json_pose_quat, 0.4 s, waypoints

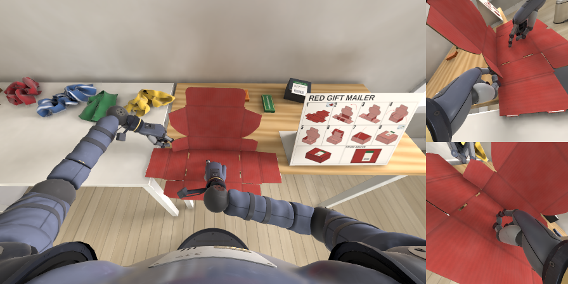R 390 7 798, 19 1 -98, 98 0 19, 0, tips 33 77 95, 29 109 122, 5 40 64, -10 37 59, -22 37 54. L 520 226 820, -17 -12 -98, -22 97 -8, 0, tips 33 -78 95, 28 -110 121, 5 -40 64, -10 -38 58, -22 -37 54. Base. Head 0 55. Camera 120 0 1431, 58 0 -82, 0 -100 0
{"right": {"position": [0.390, 0.007, 0.798], "rotation": [0.066, 0.702, 0.706, 0.071], "gripper": 0.000, "thumb": [0.033, 0.077, 0.095], "index": [0.029, 0.109, 0.122], "middle": [0.005, 0.040, 0.064], "ring": [-0.010, 0.037, 0.059], "little": [-0.022, 0.037, 0.054]}, "left": {"position": [0.520, 0.226, 0.820], "rotation": [0.091, 0.109, -0.989, 0.049], "gripper": 0.000, "thumb": [0.033, -0.078, 0.095], "index": [0.028, -0.110, 0.121], "middle": [0.005, -0.040, 0.064], "ring": [-0.010, -0.038, 0.058], "little": [-0.022, -0.037, 0.054]}, "base": [0.000, 0.000, 0.000], "head": [0.000, 0.959]}

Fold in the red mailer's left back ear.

{"right": {"position": [0.391, -0.003, 0.787], "rotation": [0.057, 0.647, 0.759, 0.042], "index": [0.028, 0.095, 0.126], "little": [-0.022, 0.038, 0.055]}, "left": {"position": [0.469, 0.186, 0.825], "rotation": [0.044, 0.205, -0.974, 0.081], "index": [0.029, -0.110, 0.121], "ring": [-0.010, -0.037, 0.059], "little": [-0.022, -0.037, 0.055]}}
